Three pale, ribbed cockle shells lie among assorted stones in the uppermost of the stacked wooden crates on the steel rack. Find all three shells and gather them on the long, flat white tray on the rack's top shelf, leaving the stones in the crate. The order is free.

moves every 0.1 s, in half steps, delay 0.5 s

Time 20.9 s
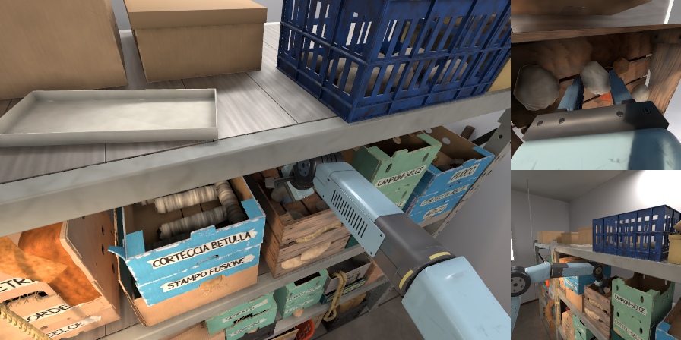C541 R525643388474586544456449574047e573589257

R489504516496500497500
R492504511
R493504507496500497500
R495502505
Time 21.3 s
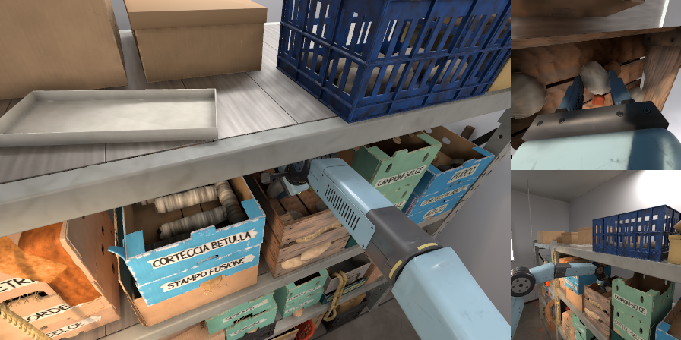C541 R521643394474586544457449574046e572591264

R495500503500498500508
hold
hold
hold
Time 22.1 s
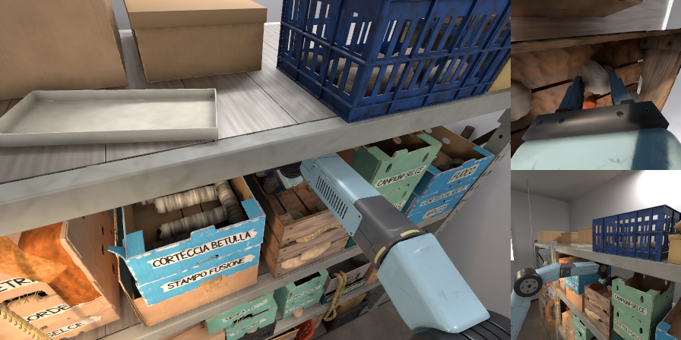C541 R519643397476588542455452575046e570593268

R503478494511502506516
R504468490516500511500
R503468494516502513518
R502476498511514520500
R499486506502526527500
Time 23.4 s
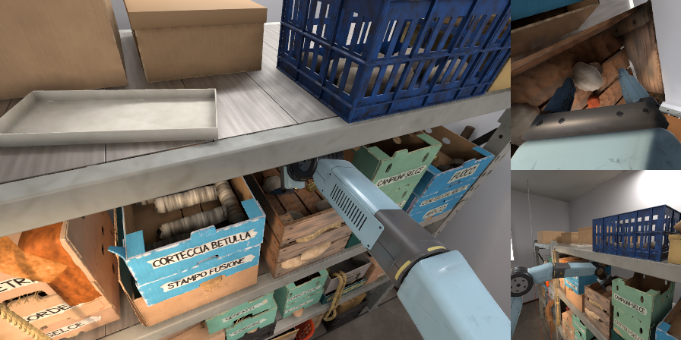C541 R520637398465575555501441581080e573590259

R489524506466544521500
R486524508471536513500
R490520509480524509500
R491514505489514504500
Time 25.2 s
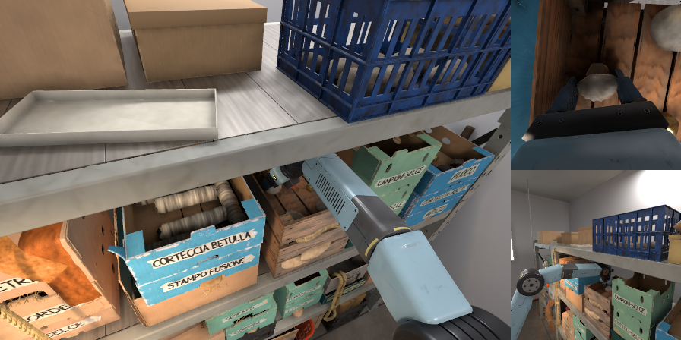C541 R517646401467585540577500564067e566594270

R498490500
hold
hold
hold
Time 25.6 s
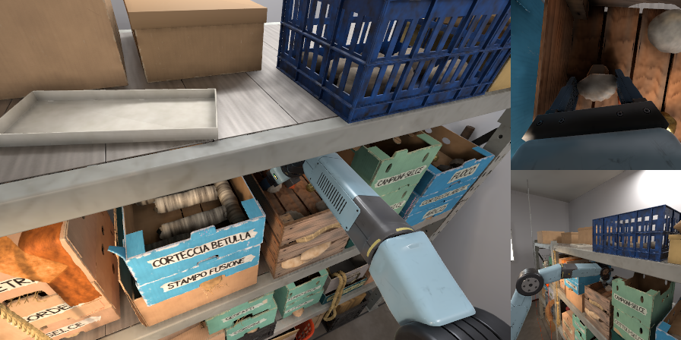C541 R517644401465584542576500564067e567594269

R505488483505502505500
R510478465510502510500
R514468454516504515500
R514472452514506515500
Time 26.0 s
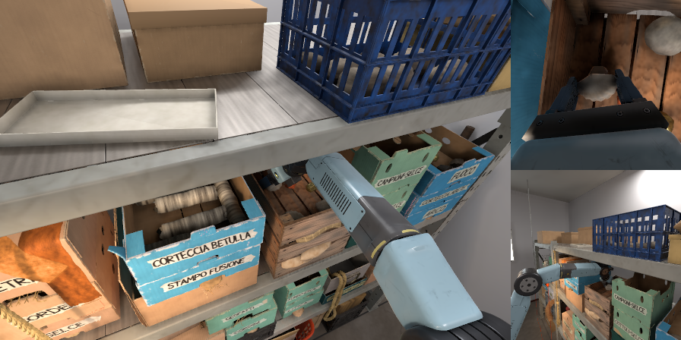C541 R517642401463582543576500564067e568593268

R519472448514506515500
R521472449514506515500
R521470451512506514500
R521468449510506514500
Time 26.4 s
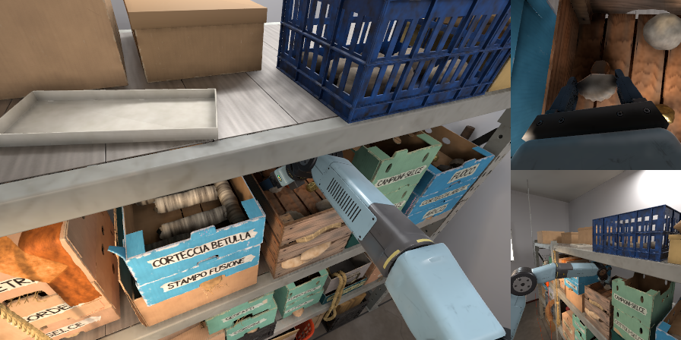C541 R519639395459577549577501563067e571590259

R521468447510506514500
R520466444510506514500
R516464444508506514500
R514462443508504512500
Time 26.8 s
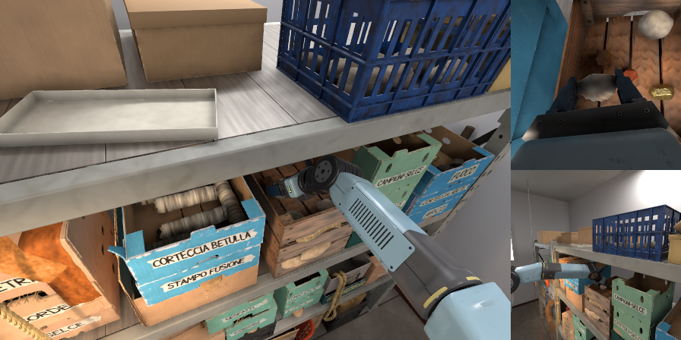C541 R522635386454568557580503560067e574586247

R510462443506504511500
R506460440507504509500
R500454437505502509500
R497442433505502507500
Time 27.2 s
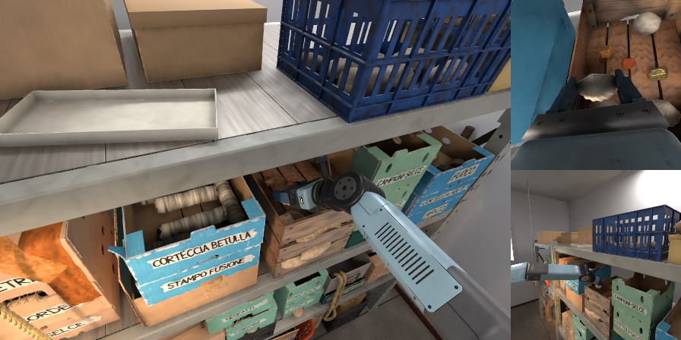C541 R526628375451559564582507557067e578584231

R490426427505500505500
R483410422504498503500
R478408427502496500500
R476410437500496498500
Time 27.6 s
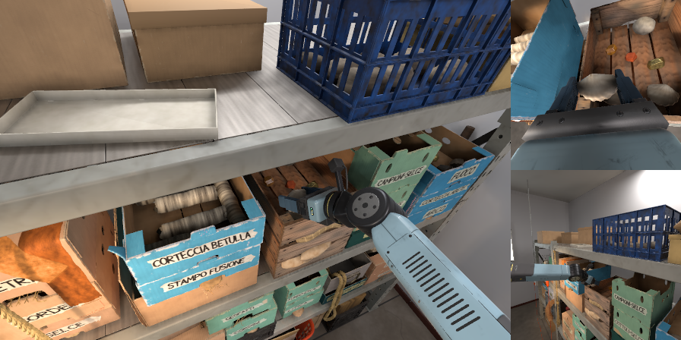C541 R528620363448552568583511555067e580584216

R473406443501494496500
R469400442501492494500
R468404448501492494500
R467410456501492494500
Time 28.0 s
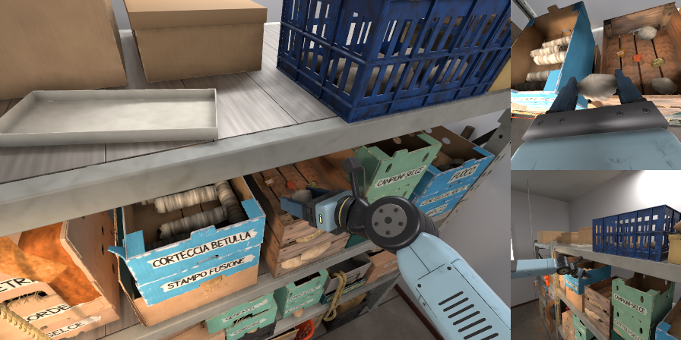C541 R525602346446548569582512556067e582586198

R463412467501492494500
R458414475501490494500
R454418486501488494500
R450422496501488494500
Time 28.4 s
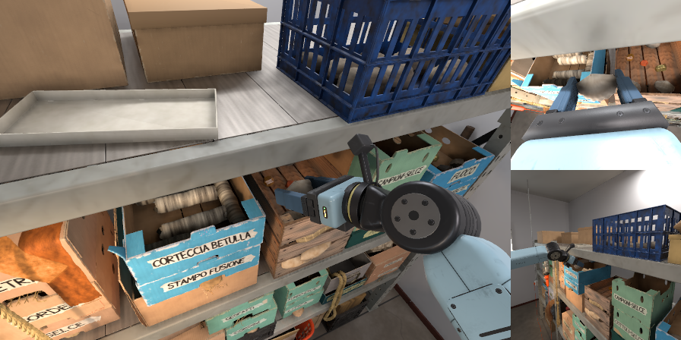C541 R519583335445550567580508560067e580587193

R442428508501488494500
R435434522501488494500
R423440538501486494500
R412446550501484494500
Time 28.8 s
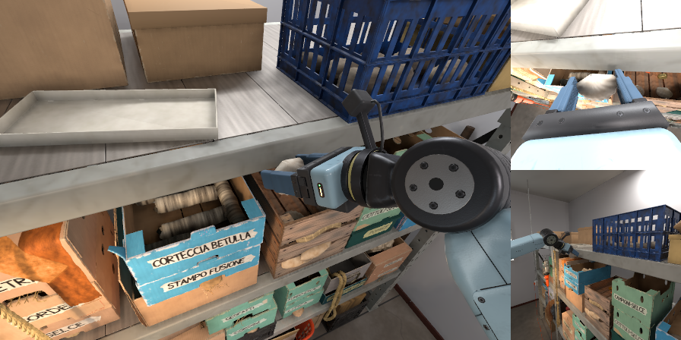C541 R512568329443552564577505564067e579586197

R407458557499486496500
R409470558499486496500
R409490556499488496500
R409512556496490497500
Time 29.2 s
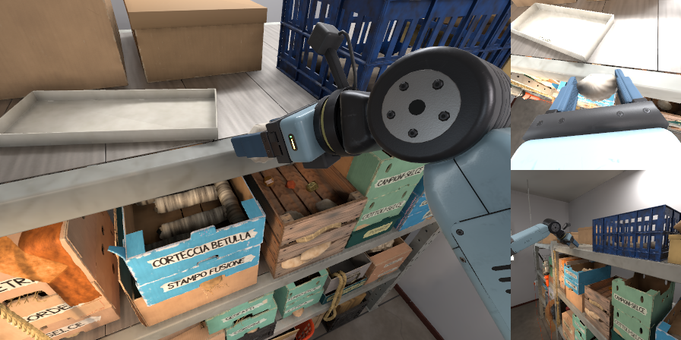C541 R500553332441555559571501570067e577584213

R417530547496492497500
R432538539496492497500
R453532525
R468526519498498500500
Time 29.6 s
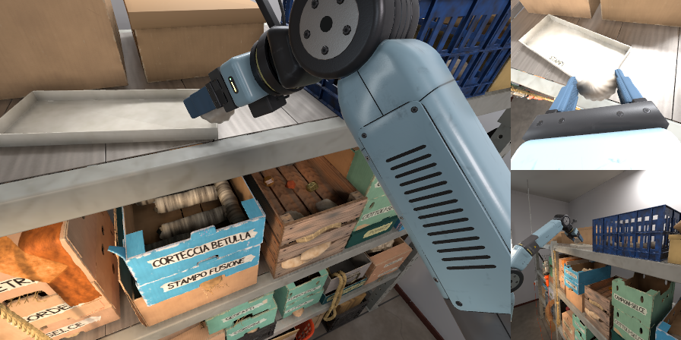C541 R480546345438558552563498578067e566588253

R482516509498498500500
R489510506
R493504503
R496502501500500500513
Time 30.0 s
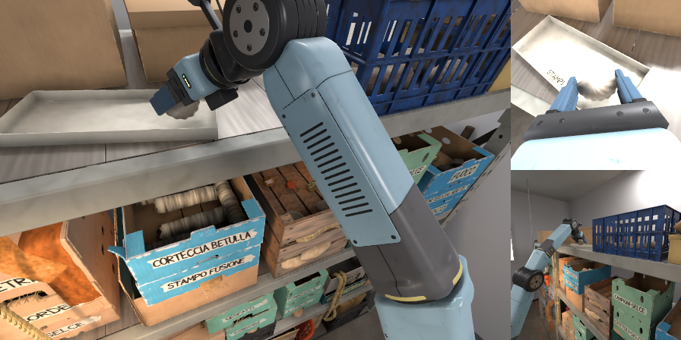C541 R466552353436561547559500581067e557594265

R496502499
hold
hold
hold
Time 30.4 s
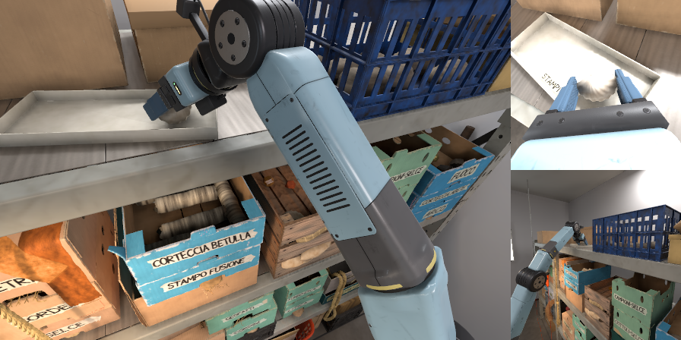C541 R463556355436561546558500581067e554595268

hold
R516482489502502500500
R537468476506506503500
R562456458507508507500
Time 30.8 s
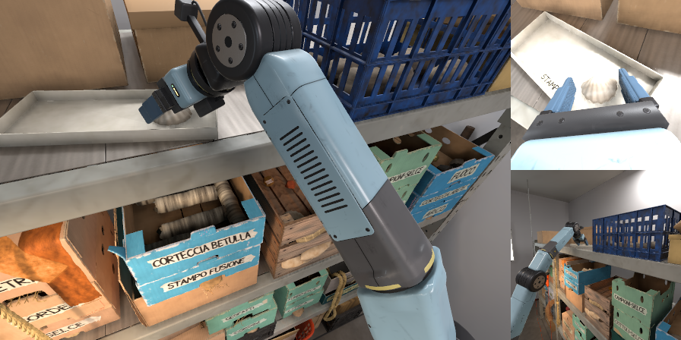C541 R462556355436561546558500581080e555595268

R576458446507508509488
R588472438507510507500
R592492434507512507500
R595512433505512507500
R596524437503512507500
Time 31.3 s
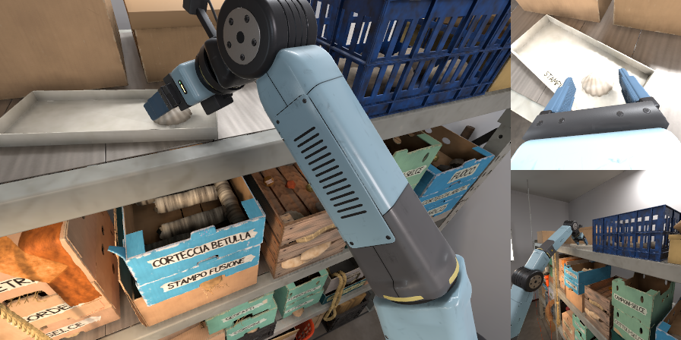C541 R467552352436559549561499580080e558593265

R588536446501514506500e522500358
R580544457501514506500
R569556473499514508500
R563562488499514508500
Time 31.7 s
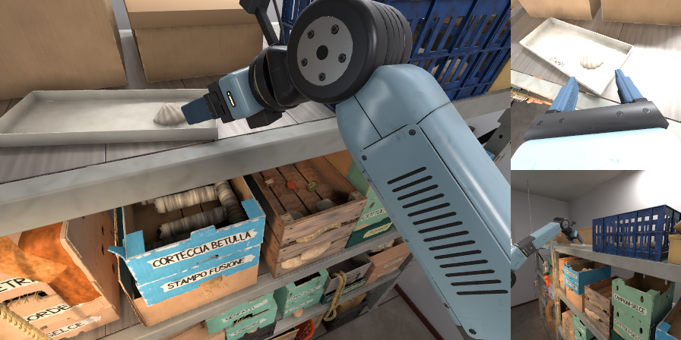C541 R488549338437552557567500574068e574584230

R554572503496516510500
R548576514496516511500
R540578525496516511500
R537576533496516511500
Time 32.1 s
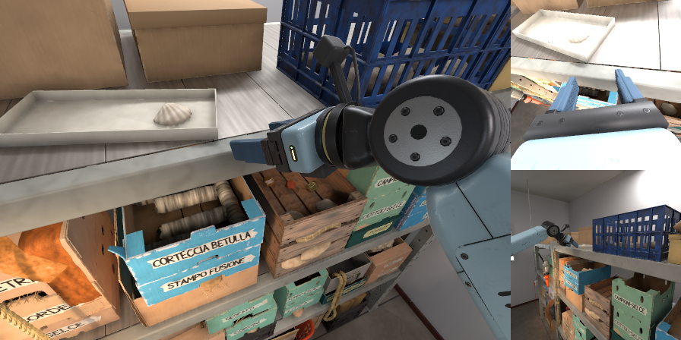C541 R503557330439548563573502569068e577584208

R531578544496518511500
R531584558496520513500
R529588570496520511500
R528586576498518512500
